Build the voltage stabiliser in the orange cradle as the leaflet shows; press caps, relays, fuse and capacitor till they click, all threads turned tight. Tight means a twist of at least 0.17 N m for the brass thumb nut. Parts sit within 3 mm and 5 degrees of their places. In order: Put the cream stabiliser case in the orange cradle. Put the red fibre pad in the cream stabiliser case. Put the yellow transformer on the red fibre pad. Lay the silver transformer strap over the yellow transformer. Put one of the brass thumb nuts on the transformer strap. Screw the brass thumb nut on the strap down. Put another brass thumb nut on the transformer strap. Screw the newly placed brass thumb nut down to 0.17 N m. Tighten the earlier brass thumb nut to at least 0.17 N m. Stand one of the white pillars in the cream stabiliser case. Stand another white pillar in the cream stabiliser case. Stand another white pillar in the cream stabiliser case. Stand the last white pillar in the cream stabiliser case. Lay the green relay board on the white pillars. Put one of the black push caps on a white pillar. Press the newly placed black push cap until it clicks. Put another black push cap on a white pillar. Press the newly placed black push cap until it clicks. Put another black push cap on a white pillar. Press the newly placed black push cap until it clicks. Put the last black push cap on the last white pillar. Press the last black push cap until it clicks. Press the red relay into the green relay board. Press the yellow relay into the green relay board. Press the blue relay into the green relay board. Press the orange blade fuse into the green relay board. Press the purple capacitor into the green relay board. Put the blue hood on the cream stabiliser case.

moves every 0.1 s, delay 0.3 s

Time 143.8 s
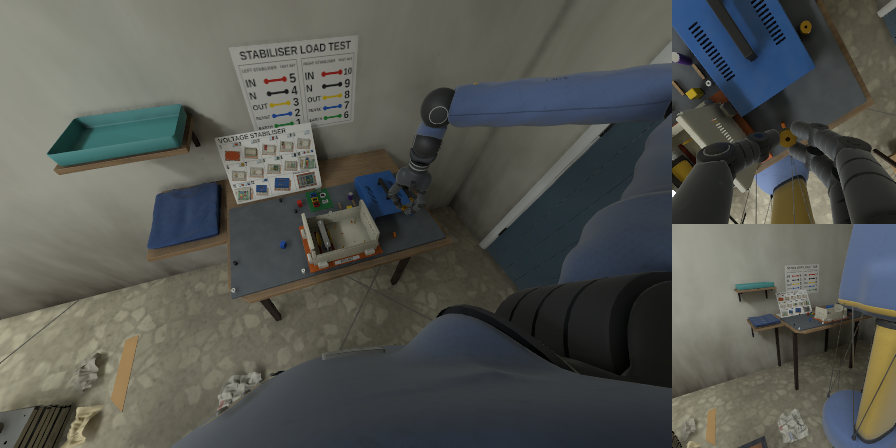C553 R561657389500600501595501469011t500484676i515518677m485517678e654540346 E483553

R442498494500459499500
R442498494500459499500
R443499494500460499500t500513495i500489496m500489496
R443499494501460499500e450492528
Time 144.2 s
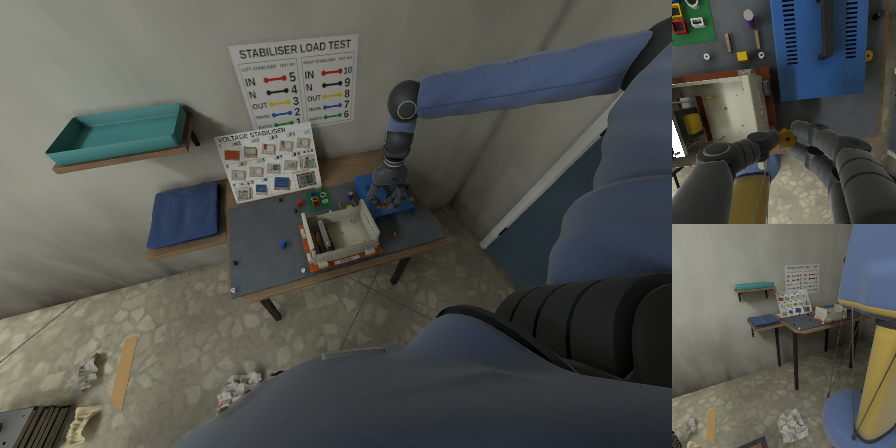C553 R540653388502600501598498520011t500484676i515518677m485517678e638533360 E483553

R443498494501459500500e447493525
R442498494501459500500e448493522
R445499494501460500500e452494518
R448500495501463501500
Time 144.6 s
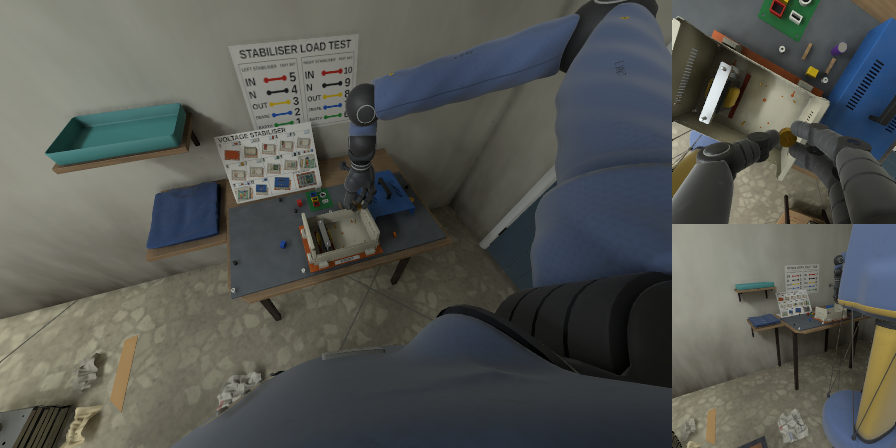C553 R516654386503600503569496572011t500484676i515518677m485517678e614529374 E483553

R456503495501469501500
R466510496501476501500
R477519497501483501500
R485526498501489501500e480506505
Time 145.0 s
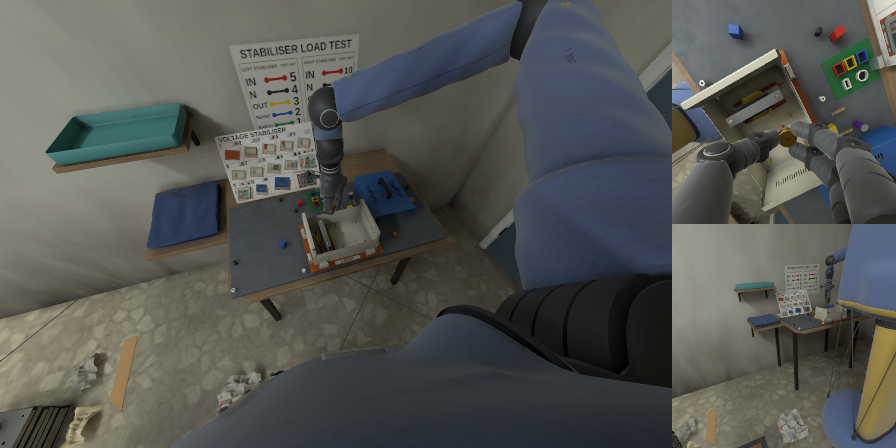C553 R493654384501600505519495598011t500484676i515518677m485517678e592526383 E483553

R492525498501494501500e482497503
R497518499e487492501
R500508499
hold
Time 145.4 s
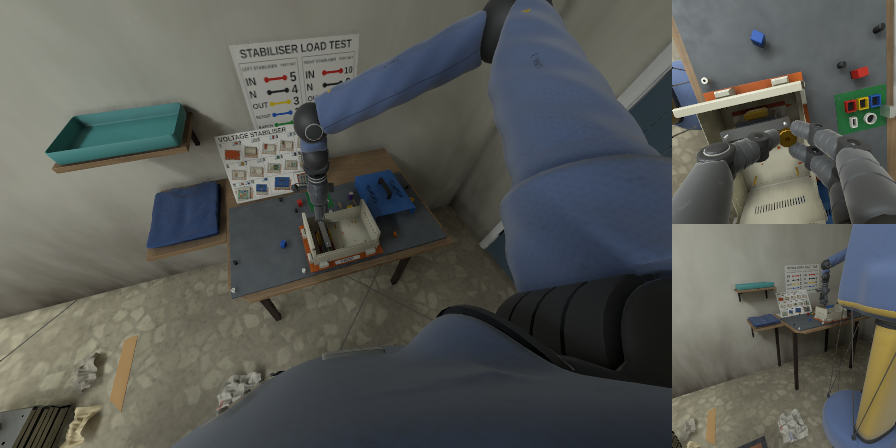C553 R484663384500600506496494600011t500484676i515518677m485517678e580528386 E483553

hold
hold
hold
hold
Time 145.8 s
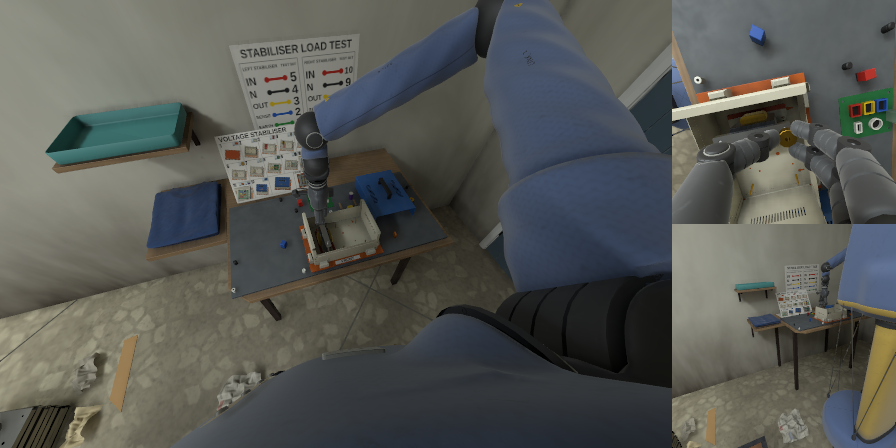C553 R484667384499600507496493600011t500484676i515518677m485517678e576526387 E483553

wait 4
R499499498
hold
hold
hold
R500499498500500499500
R499501498
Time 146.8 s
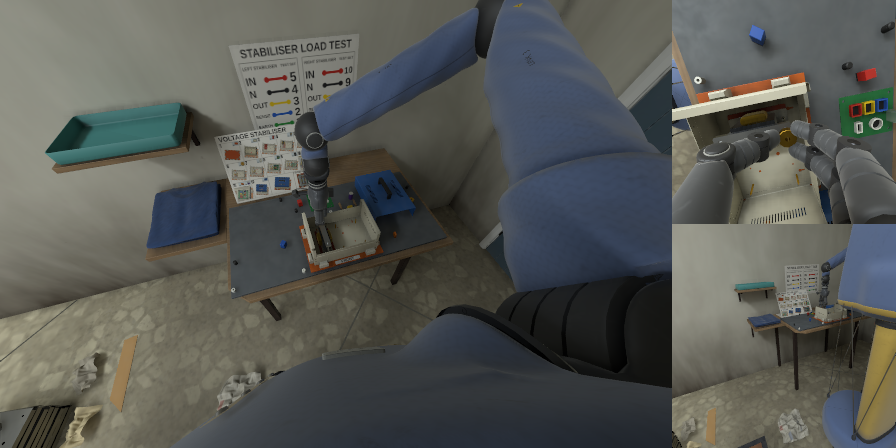C553 R484667384499600507496493600011t500484676i515518677m485517678e576526387 E483553

R498502498
R498503499
R499503499
R500504499
R500504498
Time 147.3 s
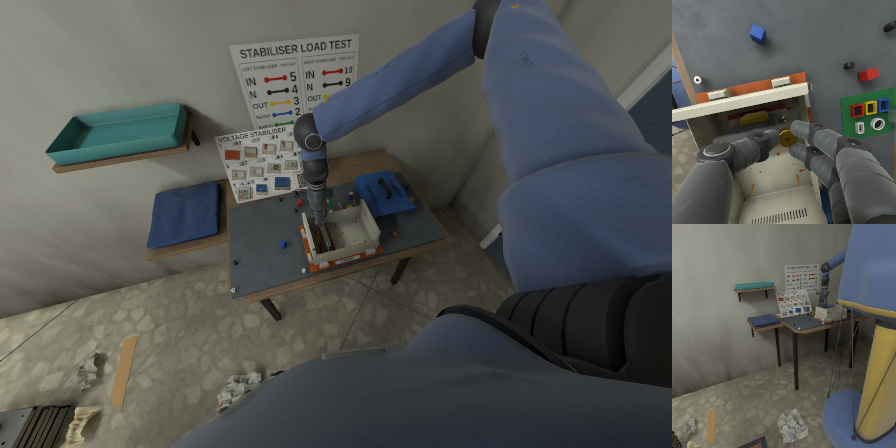C553 R484668383500600507496493600011t500484676i515518677m485517678e575526387 E483553

R499497498
hold
hold
hold
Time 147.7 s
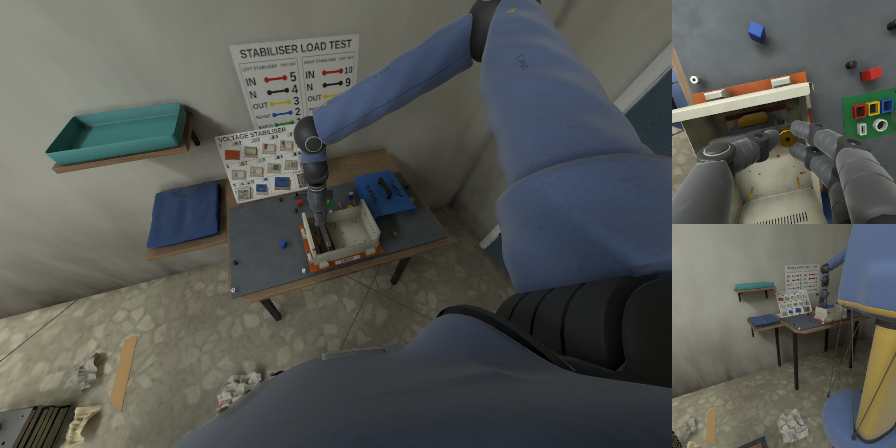C553 R484670383500600507496493600011t500484676i515518677m485517677e575528387 E483553

hold
hold
hold
Rt500512495m500488495
hold
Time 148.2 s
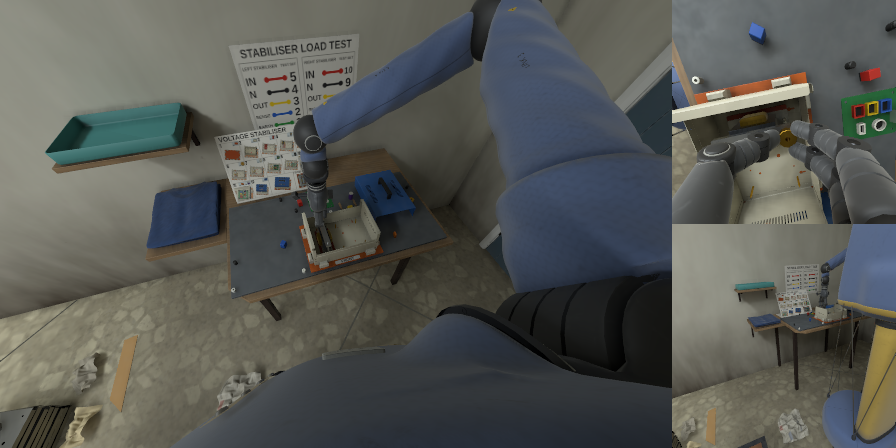C553 R484669383500600507496493600011t500484676i515518677m485517677e575527387 E483553

hold
R499500499
R499501500
R499503500
R499504499
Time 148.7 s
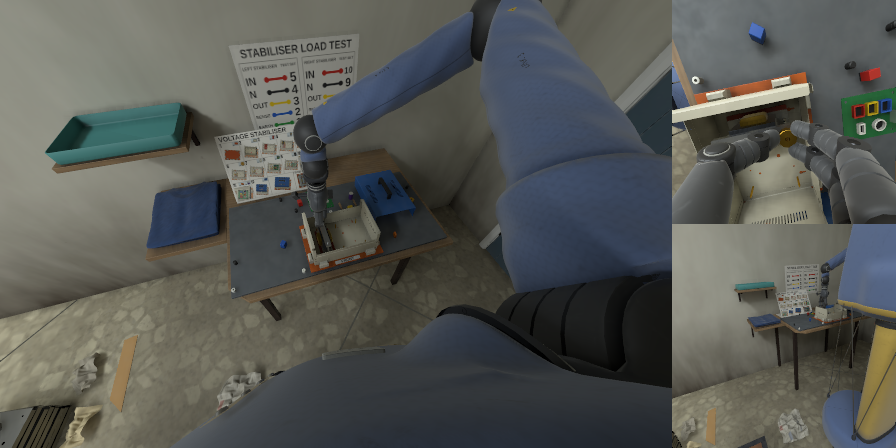C553 R484669383500600507496493600011t500484676i515518677m485517677e575527387 E483553

R499503499501501500500
hold
R499499498500500500500
hold
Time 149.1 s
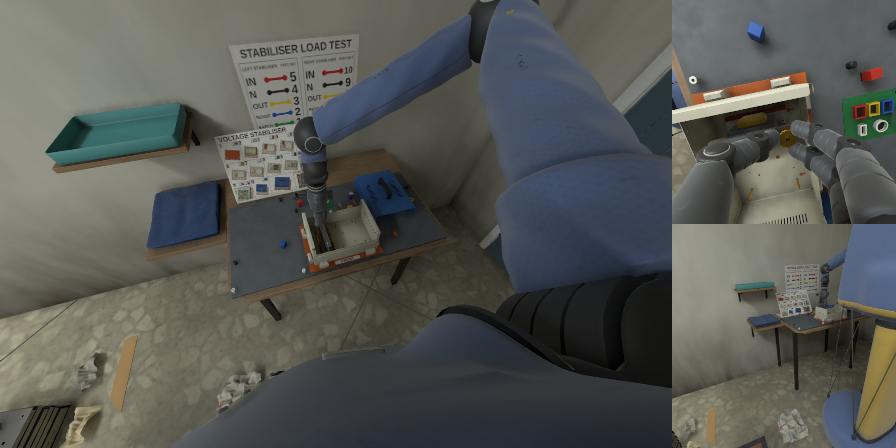C553 R484670384500600507496493600011t500484676i515518677m485517677e574528387 E483553

hold
hold
hold
hold
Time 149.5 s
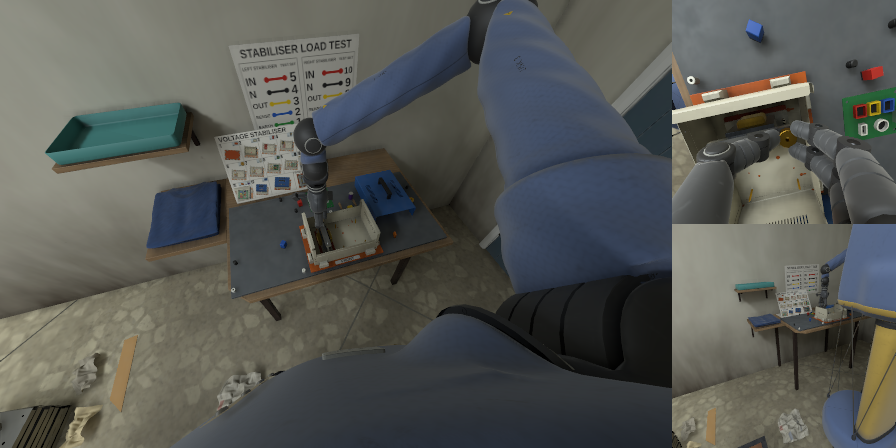C553 R484671384500600507496493600010t500484676i515517677m485517677e574529387 E483553

hold
R499498499498500500500t500516493i500485494m500485494e496490499
R499498501494500500500t500518493m500484494e484468496
R500497502494501500500i500484494e482465495
Rt500518492i500485494
R500498500499504500500
R500498500500509500500
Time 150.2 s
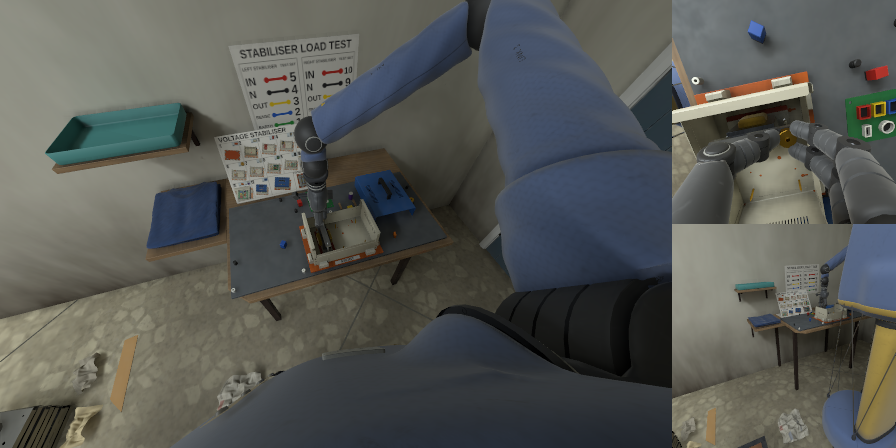C553 R484671384500600502496498600010t500484676i515516677m485516677e571522387 E483553

R499498500500520500500e503505501
R499498500500535500500
R498498500501546500500
R499498500501549499500e507514502
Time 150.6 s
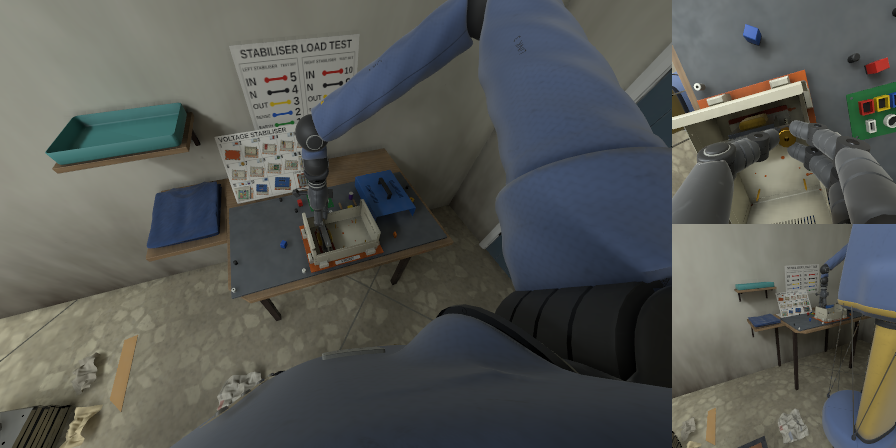C553 R484671384500600500506500600010t500483677i515516677m485516677e569518386 E483553

R499498500500550500500
R499498500500550500500
R499498500501550500500e507512501
R499498500501549499500
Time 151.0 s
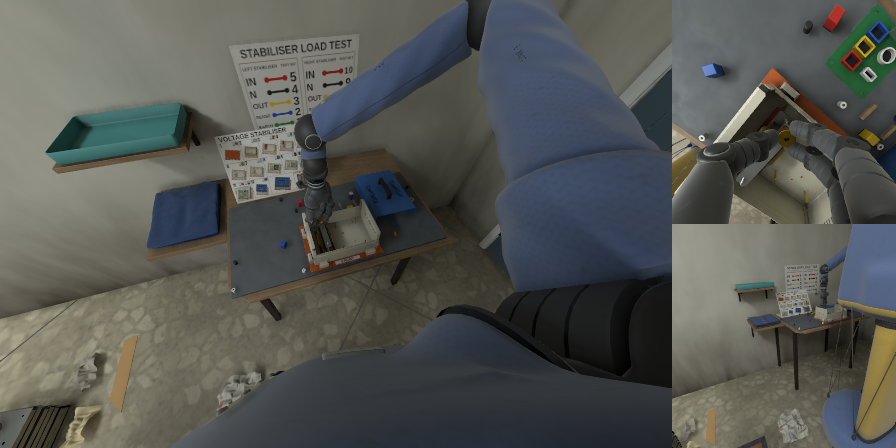C553 R483670384500600500565500576010t500483677i515516677m485516677e571522387 E483553

R499497500500548499500
R500498500500549500500
R500498500500549500500e508514501
R500497499500549500500
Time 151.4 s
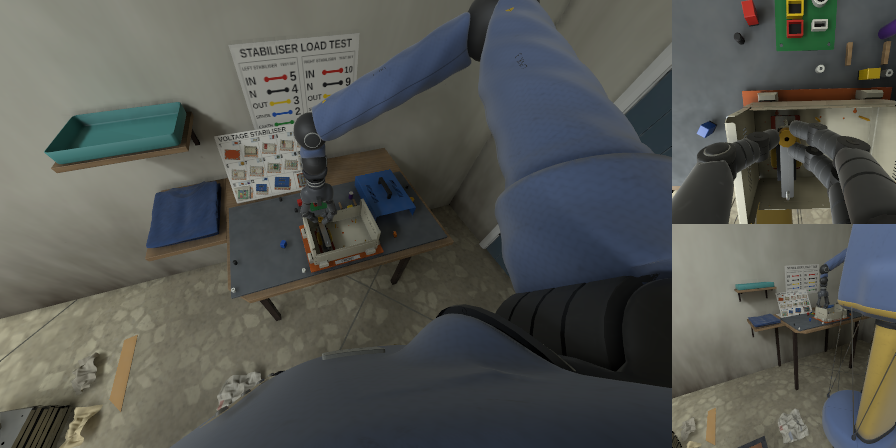C553 R483670385500600500599500512010t500483677i515516677m485516677e574527387 E483553

R500498499500548499500
R500498499501549499500e505512500
R500498499501549500500
R500497498500549500500e507511500
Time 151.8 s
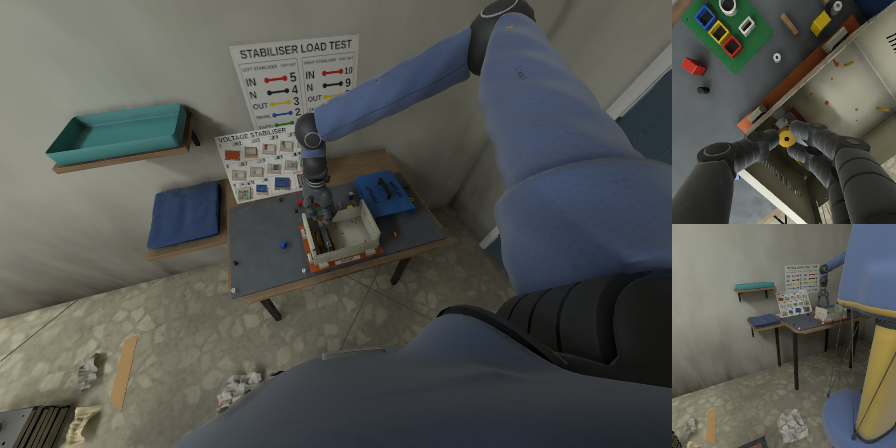C553 R483671385500600499583500444010t500483677i515516677m485516677e578534388 E483553

R500498498500549500500
R500498498500548499500
R500497498500544500500e505511499
R499497498500527500500
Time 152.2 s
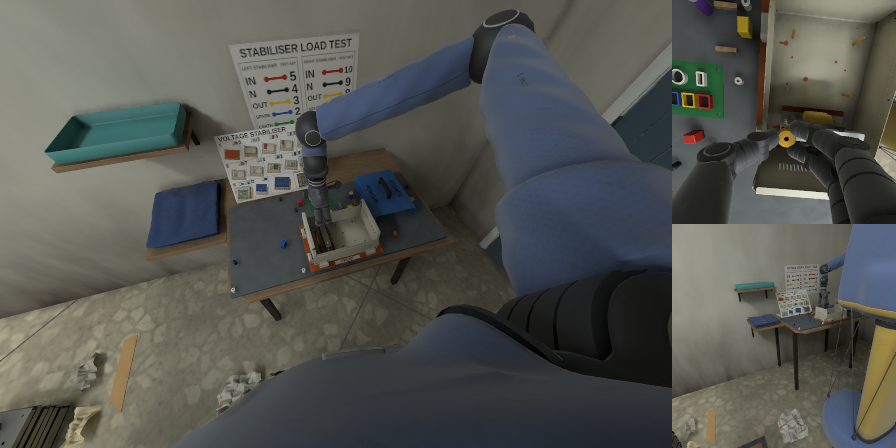C553 R484671386500600500525500403010t500483677i515516677m485516677e580539387 E483553

hold
R498497498500501500500
hold
hold
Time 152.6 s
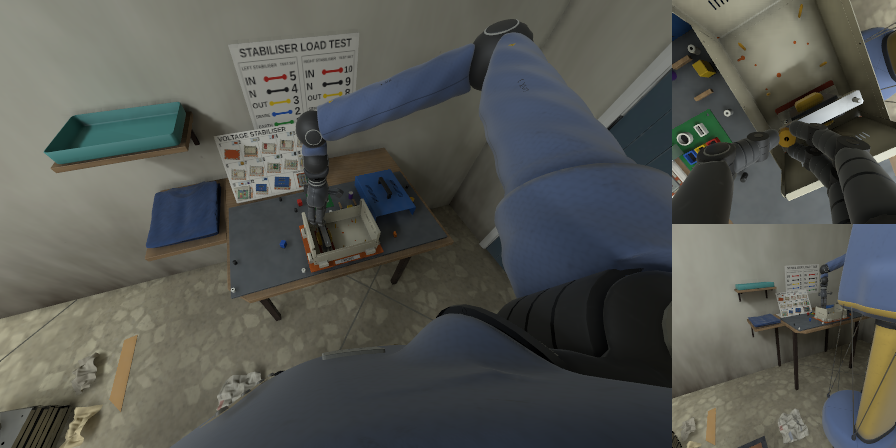C553 R484670386500600500475500403010t500483677i515516677m485516677e582541387 E483553

R499498499500500500500t500520491i500487495m500486494
hold
hold
hold
R499499499500500500500
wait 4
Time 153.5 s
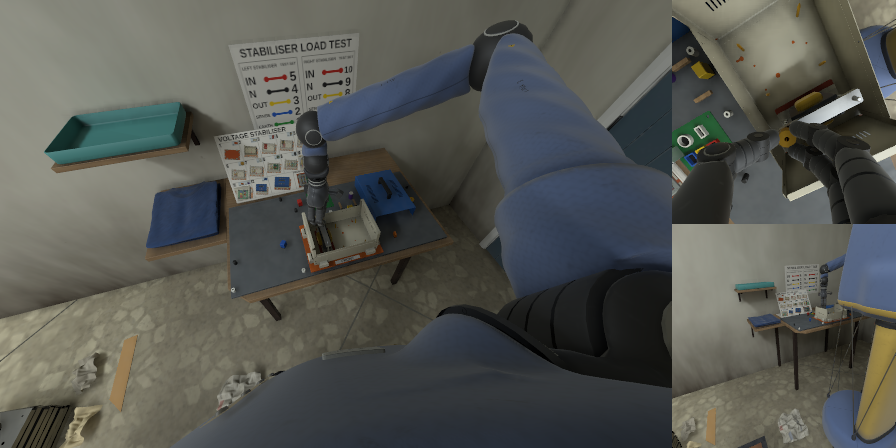C553 R484670386500600500473500404010t500483676i515516677m485516677e582542388 E483553

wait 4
R499498498500499500500t500510496i500493498m500493498
R498498498500498500500t500499500i500499500m500499500
R498498498500493500500t500499500i500501500m500501500
R498497498500487500500t500498500i500503500m500503500
R498497498500476500500t500497500i500504500m500504500
R498497498500465500500t500493499i500507500m500508500
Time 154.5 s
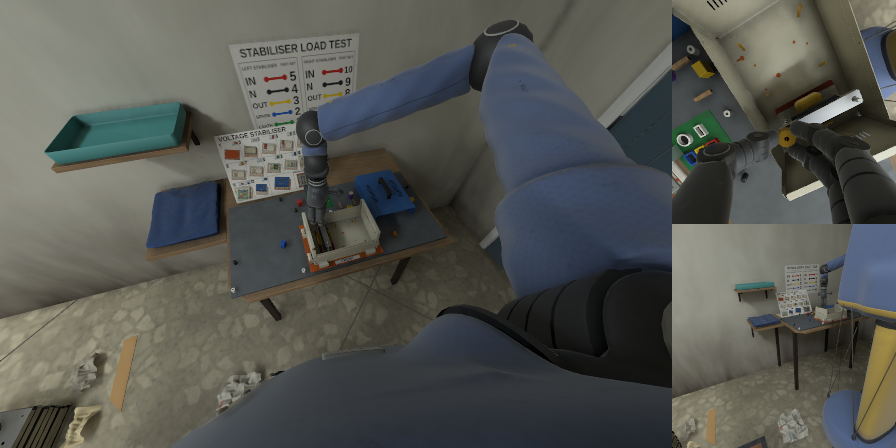C553 R484670386500600500475500403012t500482677i515517678m485516677e582542388 E483553

R499497498500457500500t500493499i500507500m500506500e496489500
R499497498500453500500i500504500
R499497498500451500500t500499500
R499498499500451500500e496491500
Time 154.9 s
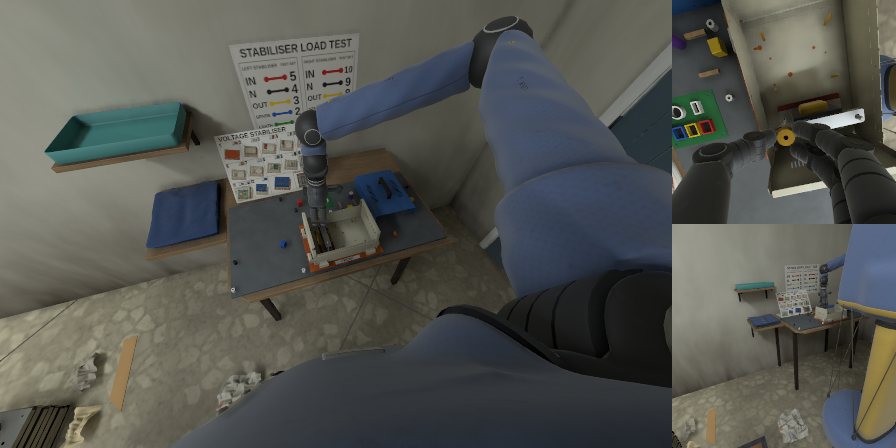C553 R484669386500600500508500400021t500477677i515521678m485520677e581540388 E483553

R500498499500451500500
R500498498500451500500e496488499
R500498497500451501500
R499498497500451501500e497489499
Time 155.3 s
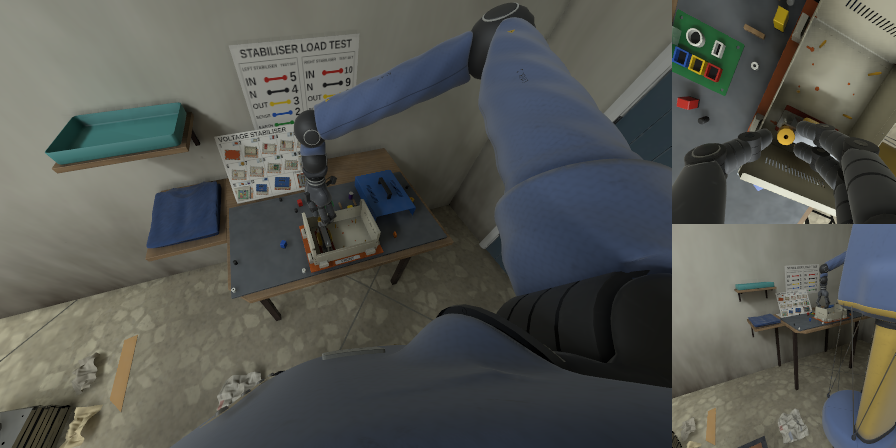C553 R483669385500600499571499430029t500473676i515525678m485524678e578535388 E483553

R500498498500452500500
R499499498500451500500
R500500497500450500500e494491499
R500499498500451500500
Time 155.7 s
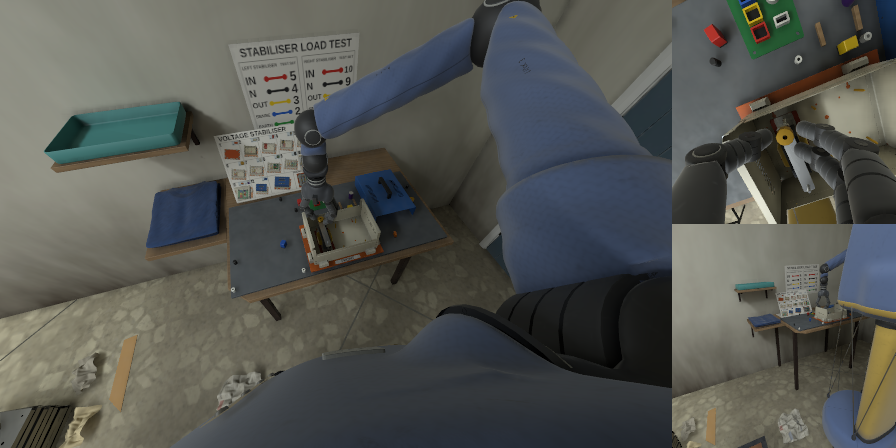C553 R484669385500600500600500494029t500474676i515525678m485524678e576529387 E483553

R500499498500451500500e493487498
R500500498500452500500
R501500498500452500500
R501500499500451500500
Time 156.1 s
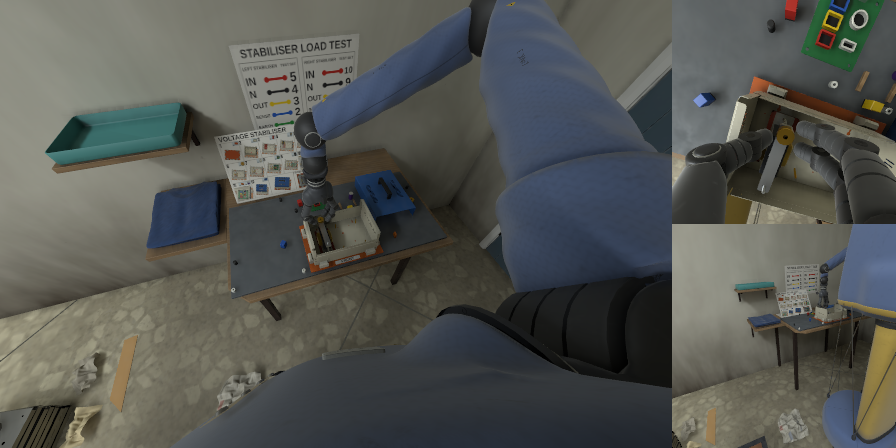C553 R484669385500600500578500562028t500474676i515525678m485524678e573525387 E483553

R501500499500457500500e490484498
R500499499500475500500
R499499498
R500502498e498501500
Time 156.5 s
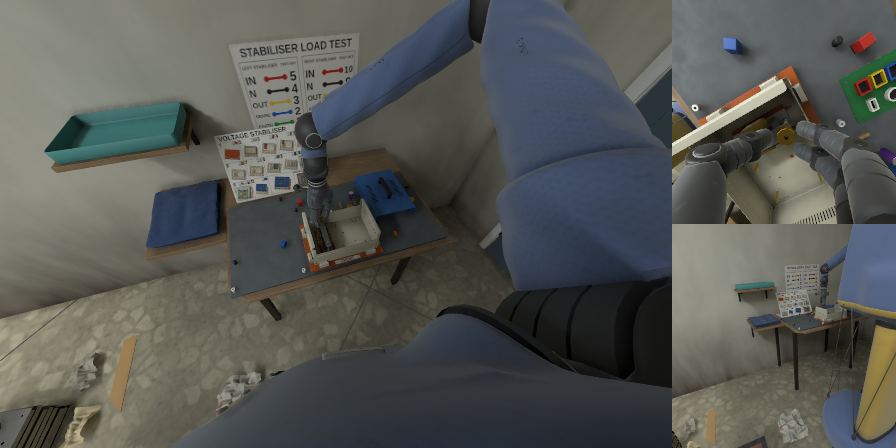C553 R484669384500600500518500598028t500474676i515525678m485524678e570519386 E483553

R499503499
hold
hold
hold
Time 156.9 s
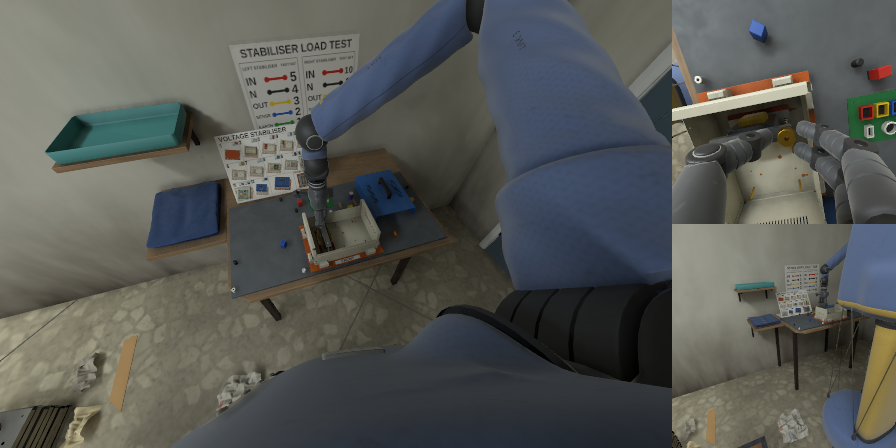C553 R484671384500600500496500600028t500474676i515525678m485524678e567515386 E483553

Rt500501500i500499500
R500498499t500504500i500496500m500496500
R500496499
R499496499500501500500t500504500i500496500
R499497499t500504500i500496500m500496500
R499498499500505500500t500504500i500496500
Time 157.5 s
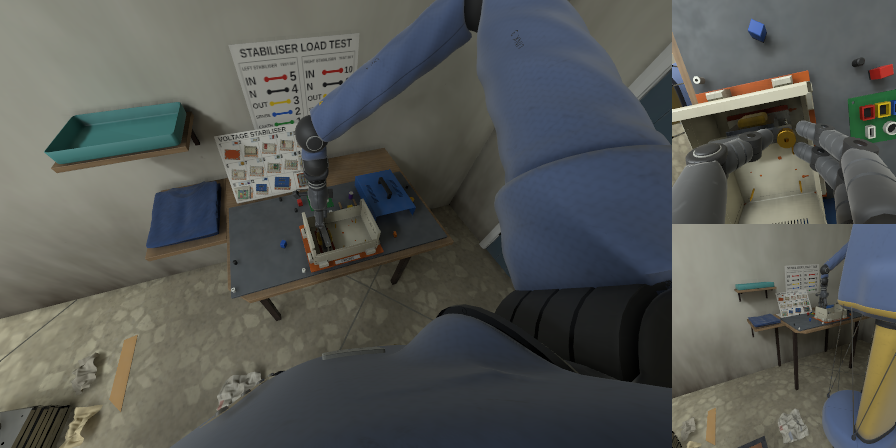C553 R484671384500600500496500600026t500475676i515524678m485524678e567515386 E483553

R499498499500510500500t500504500i500496500m500496500
R499499499500523500500t500499500i500496500m500496500
R498499499500538500500i500501500
R498499499500547500500t500503499i500499500m500499500e508513502
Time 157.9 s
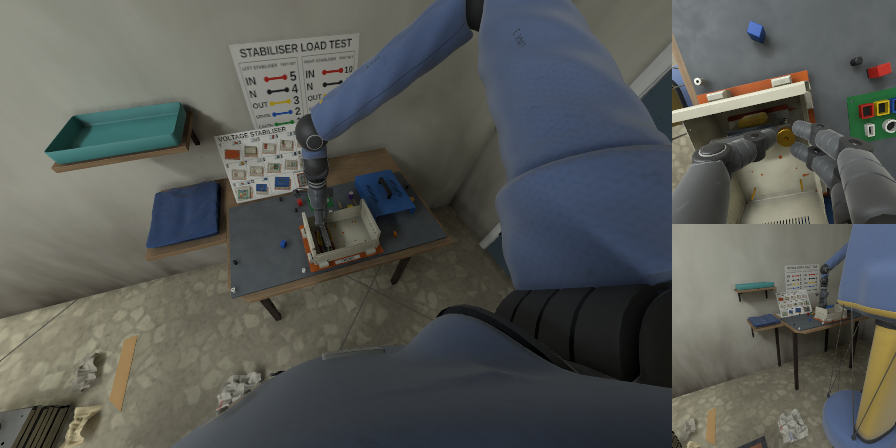C553 R484670384500600500499500600017t500480676i515519678m485519678e567515386 E483553

R498499499501549500500t500512496i500493497m500494497
R498499499501549499500t500519493i500486495m500487495
R498499499500549500500t500521491i500484494m500485494
R499499500500549500500m500484494e509514502
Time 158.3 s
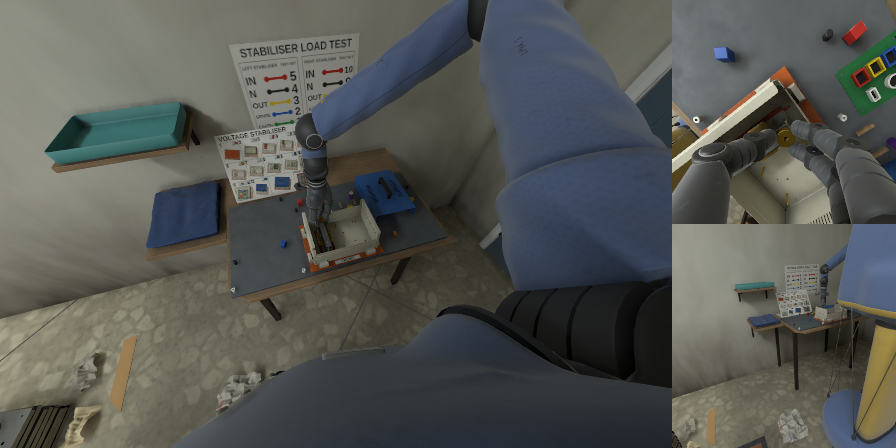C553 R484670384500600499547501588016t500479676i515518678m485517678e570519386 E483553

R499498500500549500500
R499498500500549499500
R499498500500549500500e507515501
R499498499501549500500
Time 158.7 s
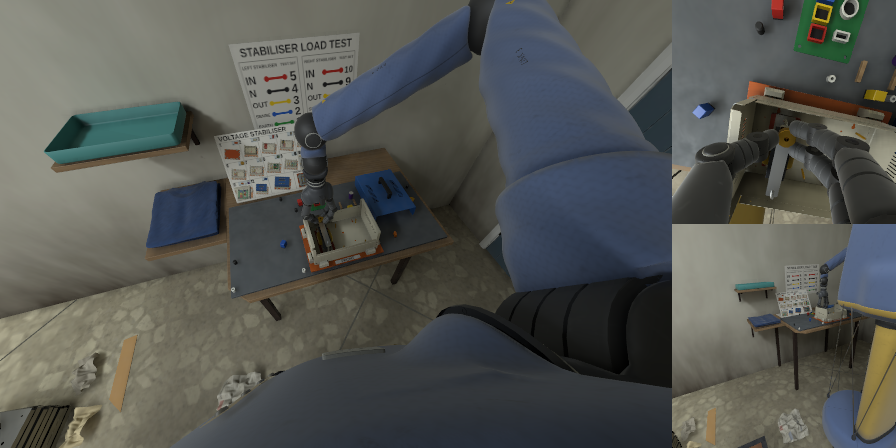C553 R483670385500600500593500536010t500483676i515516677m485516677e573525387 E483553

R500498499501549500500
R500498499500549500500e507513500
R500499499500549500500
R500498499500548499500
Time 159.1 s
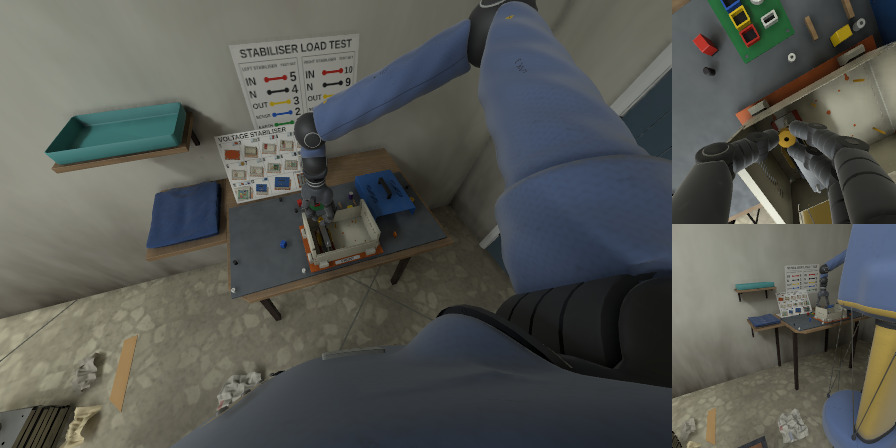C553 R483671385500600500594500465010t500483676i515516677m485516678e576531387 E483553

R500498499500548500500e506512500
R500498499500549500500
R500498498500549500500
R500498498500542500500e505510499
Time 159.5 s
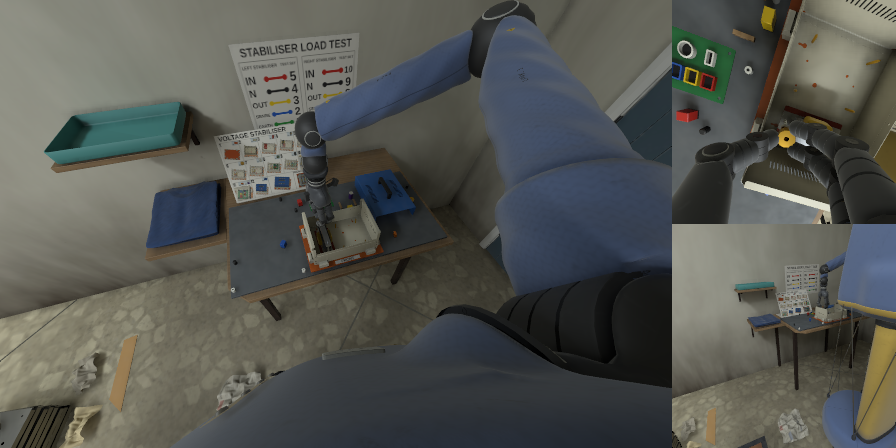C553 R484670386500600500547500412010t500483676i515516677m485516677e579536388 E483553

R499498498500523500500
hold
hold
hold
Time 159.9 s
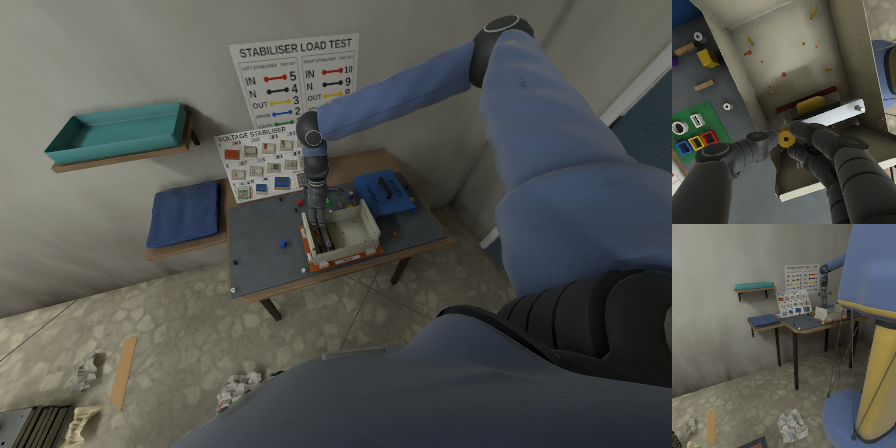C553 R484670386499600500481500402010t500483676i515516677m485516677e581539387 E483553

Rt500512495i500491497m500491497
R498499498500498500500t500502499i500498499m500498499
R498498498500494500500t500499500i500501500m500501500
R498498499500487500500t500498500i500503500m500503500
R498498499500475500500t500497500i500503500m500504500
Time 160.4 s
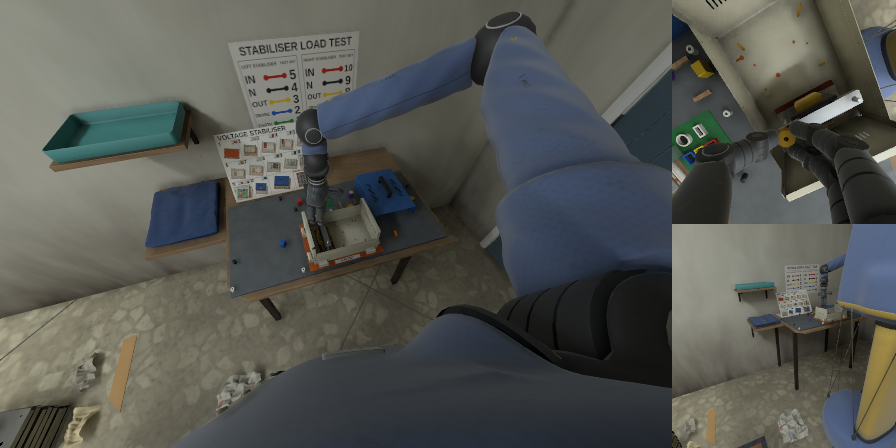C553 R484669386500600500475500403011t500482676i515516678m485516678e581539387 E483553

R499498499500464500500t500494500i500506500m500507500
R499497498501457500500t500494500i500507500m500506500e496489500
R499497498501453500500t500496500i500505500m500505500
R499497498500451500500
